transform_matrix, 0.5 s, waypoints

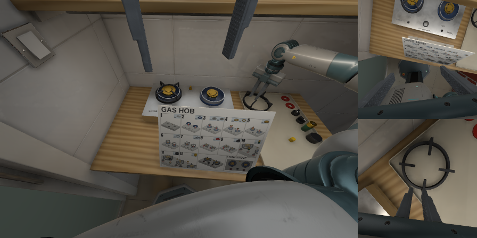R 519 -604 95, 0 0 -100, -91 -42 0, 24. L 309 -95 495, -1 -1 -100, 0 -100 1, 128. Base. Camera 125 -24 586, 58 -16 -80, -27 -96 0
right matrix: 0.419 -0.908 -0.002 0.519 -0.908 -0.419 0.000 -0.604 -0.001 0.002 -1.000 0.095; gripper: 0.024
left matrix: 1.000 0.000 -0.005 0.309 0.000 -1.000 -0.006 -0.095 -0.005 0.006 -1.000 0.495; gripper: 0.128
base: 0.000 0.000 0.000

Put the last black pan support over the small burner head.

right matrix: 0.419 -0.908 -0.002 0.511 -0.908 -0.419 -0.006 -0.631 0.005 0.004 -1.000 0.087
left matrix: 1.000 0.000 -0.004 0.310 0.000 -1.000 -0.006 -0.095 -0.004 0.006 -1.000 0.495
